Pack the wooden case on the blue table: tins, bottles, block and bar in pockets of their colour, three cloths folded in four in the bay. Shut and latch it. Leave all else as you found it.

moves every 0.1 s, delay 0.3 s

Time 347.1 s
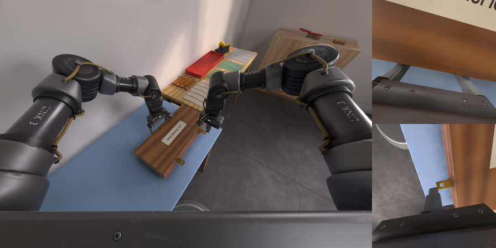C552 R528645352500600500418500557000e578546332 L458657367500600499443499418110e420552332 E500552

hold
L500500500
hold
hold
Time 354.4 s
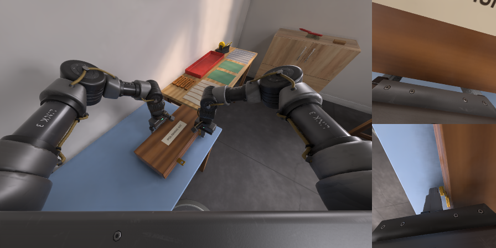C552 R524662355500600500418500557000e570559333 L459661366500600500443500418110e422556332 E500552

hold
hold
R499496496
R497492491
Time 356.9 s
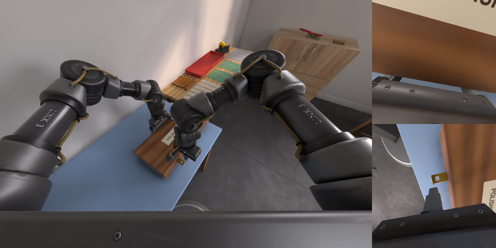C552 R497644311500600501418500557000e548549332 L459661366500600500443500418110e422556332 E500552

R499503499
hold
hold
hold
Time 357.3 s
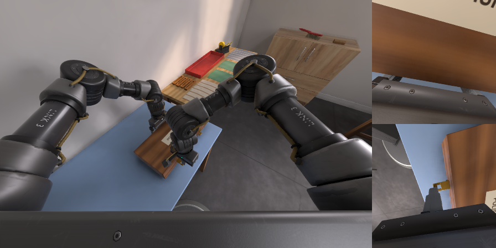C552 R495647308500600500418500557000e544552332 L459661366500600500443500418110e422555332 E500552

hold
R501500501
hold
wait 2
R500502500
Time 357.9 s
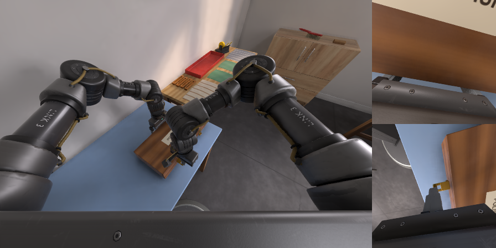C552 R495647308500600500418500557000e544552332 L459661366500600500443500418110e422556332 E500552

R500505500
R500508499
R500509499
R500510499
R500511499
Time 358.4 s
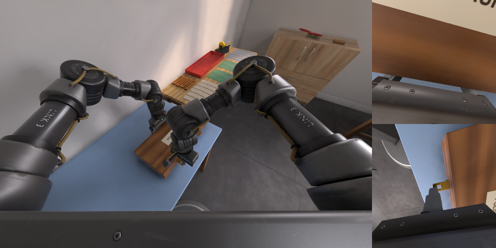C552 R495648308500600500418500557000e545552332 L459661366500600500443500418110e422556332 E500552

R500511500
R499511501
R498511501
R498510502
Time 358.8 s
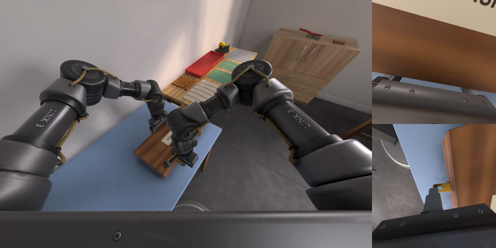C552 R495651308500600500418500557000e544556332 L459661366500600500443500418110e422556332 E500552

R498508501
R498506501
R501504499
R504502497
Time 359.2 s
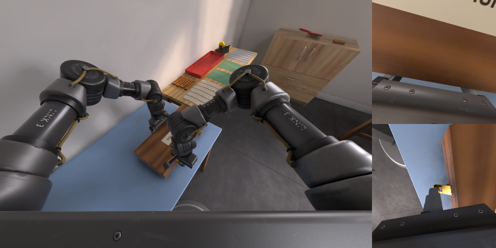C552 R495655309500600500418500557000e544559332 L459661366500600500443500418110e422556332 E500552

R506502495
R506503495
R505504496
R505506497
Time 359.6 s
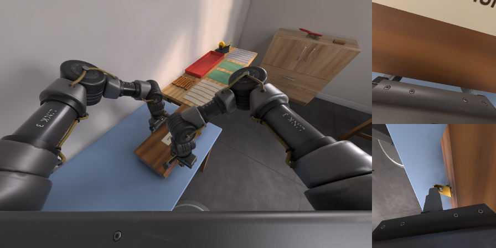C552 R495656309500600501418499557000e544559332 L459661366500600500443500418110e422556332 E500552

R504508498
R503510498
R502510499
R502510499
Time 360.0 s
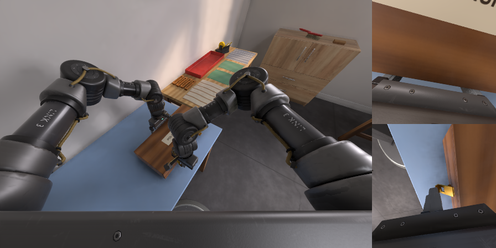C552 R495656308499600501418498557000e545560332 L459661366500600500443500418110e422556332 E500552

R501510499
R501510500
R500511500
R500511500
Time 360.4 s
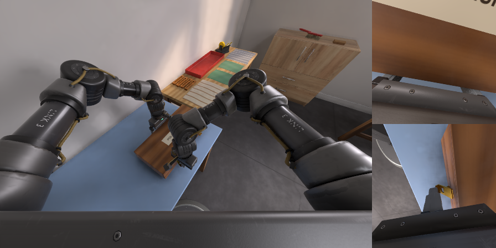C552 R495658309498600502418498557000e545561331 L459661366500600500443500418110e422556332 E500552

R500511500
R500511501
R499511501
R500511501
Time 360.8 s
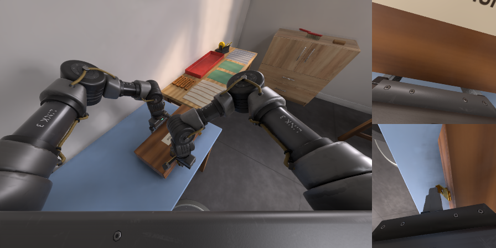C552 R493659310499600502418498557000e543562331 L459661366500600500443500418110e422556333 E500552

R500510500
R500510500
R500510500
R500510500
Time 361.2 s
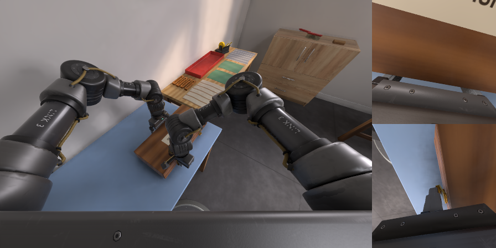C552 R491660311499600502418498557000e542563331 L459661366500600500443500418110e422556333 E500552

hold
R500509501
R499509501
hold
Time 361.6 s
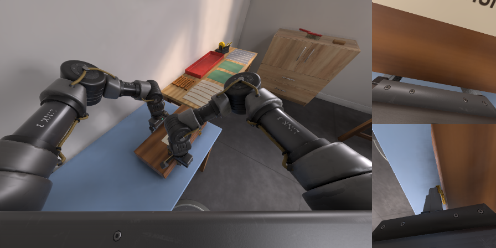C552 R490660312499600501418499557000e541563331 L459661366500600500444500417110e422556333 E500552

hold
hold
hold
R499507501
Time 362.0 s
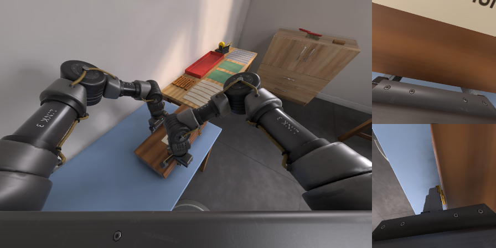C552 R490660312500600501418499557000e541563331 L459661366500600500444500417110e421556333 E500552

R499505501
R499503501
R499500501
R499498501
R500497501 L500499501
R501495499 L497495503
R503493498 L493488504
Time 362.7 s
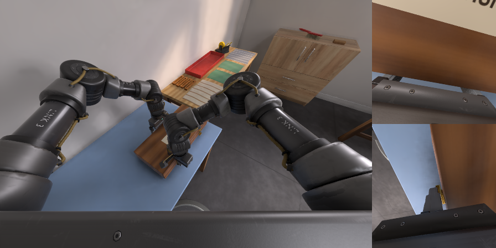C552 R490660312500600500418500557000e541563331 L459660366500600500443500418110e421555333 E500552

R505490497 L491480505
R507487497e505488502 L491473503
R509481496e509483503 L492466500
R512477495500500500510e510480503 L492461496
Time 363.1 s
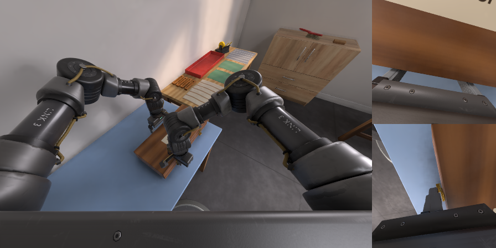C552 R491658311500600500418500557000e541561331 L458658367500600500443500418110e421554332 E500552

R515473495499500500508e515477504 L491462493
R518472495500501500516 L490466491500499500500
R521471497500502500500 L487471488500496500500
R522472498500503500512 L485475485500493500500
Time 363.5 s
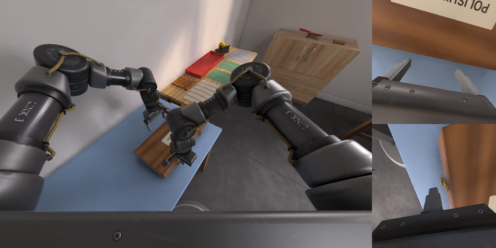C552 R495649310500600500418500557005e545554332 L454643367500600500443500418110e414543331 E500552

R524472499499504500500e521465499 L481478479500491500500
R525472500499504499511e520461497 L480480476500491500500
R526474501500505499500e524466497 L477481471499491500500
R526477501500505500514e529477497 L476483469499491500500
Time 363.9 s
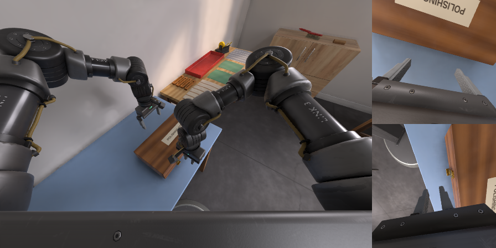C552 R503639309500600500419499559026e551547333 L449634362500600500448500414110e408537328 E500552

R528481502500504500500 L475484468499491500500
R529483504500504500515 L475486467500491500500
R530485505500505500500 L475488467500491500500e468489479
R530485505499505500516 L476490467499491500500
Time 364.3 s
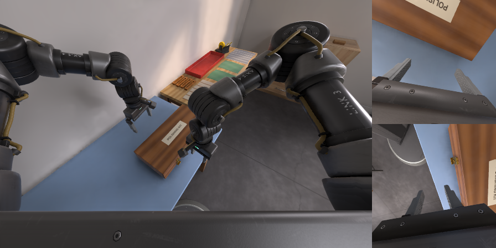C552 R514629309500600500424499565051e564533331 L440626350500600500460500408110e392530321 E500552

R531486506499505500500 L477492469499489500500
R533487507500505499516 L478493469499488500500
R534489509500505499500 L478494469500487500500
R534490509500504499511 L478494468500487500500
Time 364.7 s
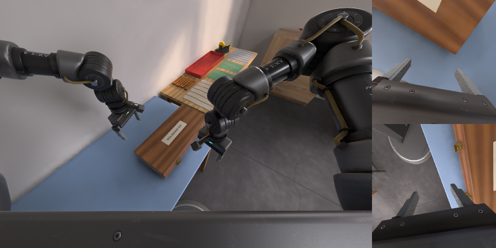C552 R524624311499600500427500569081e574529330 L432622339500600500470500405110e383527315 E500552

R530493508500504500500 L477494468500487500500
R526495507500503500505 L478495468499487501500
R519497506500503500500e521496491 L481497471499489500500
R514498505 L484498476499491500500
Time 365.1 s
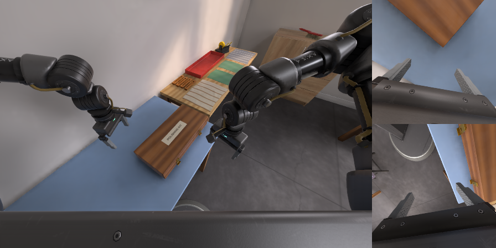C552 R538619315500600500432500573105e592525324 L422619326500600501489501401110e370527304 E500552

R507499503 L488499482499493500500
R503500501 L491500487500495500500
hold
L499500498500499500500
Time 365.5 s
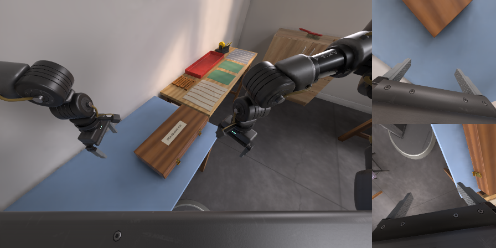C552 R543619316500600500434500575110e598524322 L416619317500600500501500400110e363527298 E500552

L500500500
hold
hold
hold
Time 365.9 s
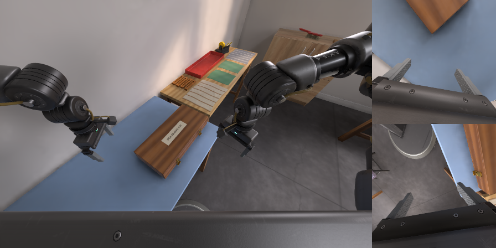C552 R544619317500600500434500575110e599524322 L415619314500600500505500400110e361528295 E500552

hold
hold
hold
hold
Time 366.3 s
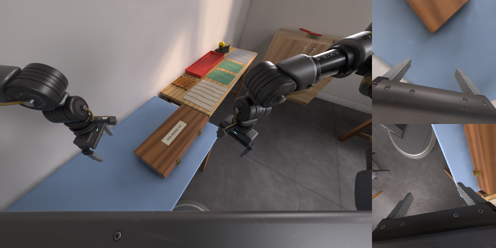C552 R544619317500600500434500575110e599524322 L414619314500600500505500400110e361528295 E500552

hold
hold
hold
hold
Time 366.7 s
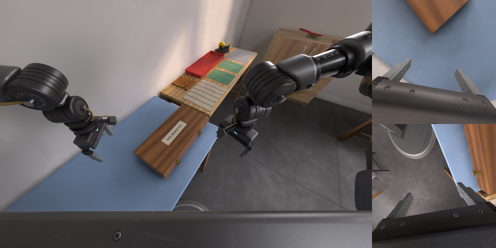C552 R544619317500600500434500575110e599524322 L414619314500600500505500400110e361528295 E500552

done
